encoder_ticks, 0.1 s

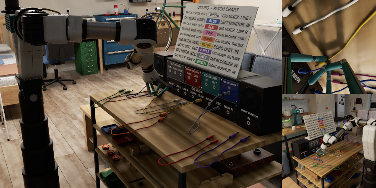R joints 88 24 -119 98 57 -49 -42, 659 8 -15, 37 16 -92, -67 73 -14, 36, tips 0 -14 167, -38 -21 122, -13 7 168. Torso joints 410. Base. Camera -212 -1421 569, 45 84 -31, 88 -48 -2
3049,2317,695,3163,2697,1492,1566,36,0,-14,167,-38,-21,122,-13,7,168,410,0,0,2048

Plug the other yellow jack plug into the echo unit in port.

3048,2317,695,3163,2696,1492,1566,35,0,-15,168,-37,-22,123,-13,7,168,410,0,0,2048
